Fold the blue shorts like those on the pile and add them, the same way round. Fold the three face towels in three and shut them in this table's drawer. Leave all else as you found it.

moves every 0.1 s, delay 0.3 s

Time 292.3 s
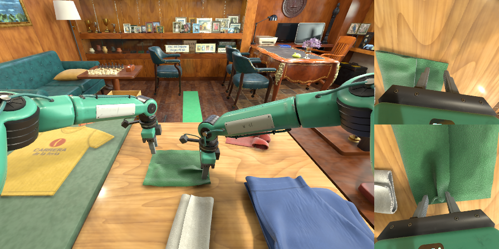C532 R515633371493600500500500600049e588536324 L462628397507600500500500600037e406545324 E500532

R500500502500500500504
R500500502
R500500501
hold
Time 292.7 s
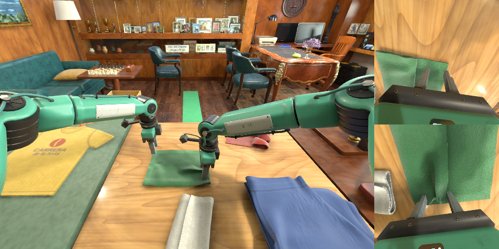C532 R514634372492600500500500600057e588537324 L462628397507600500500500600037e406545324 E500532

R501501500501500500500
hold
R501500500
hold
hold
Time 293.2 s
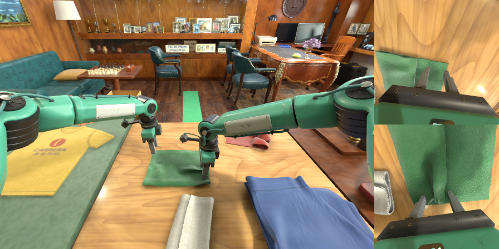C532 R514634372492600500500500600057e587538324 L462628397507600500500500600037e406545324 E500532

R500501500
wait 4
R501497499
R501492499501500500497
R501487500501500500496
R501484500 L500499498
R501482500 L500500498
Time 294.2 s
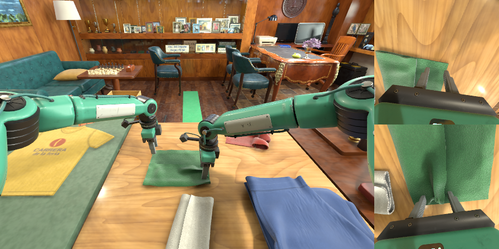C532 R515632372493600500500500600053e588537324 L462628396507600500500500600037e406545324 E500532

R501483501
R502487506500500499500 L500501499
R503492512500500499495
R503495515 L500500499
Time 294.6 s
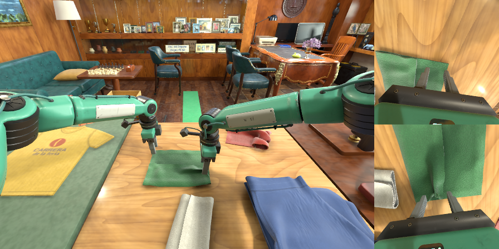C532 R515626373492600501500499600053e589534323 L462629396507600500500500600037e406545324 E500532

R503496515
R502496515
R502497515500500500496 L500500499
R503498516
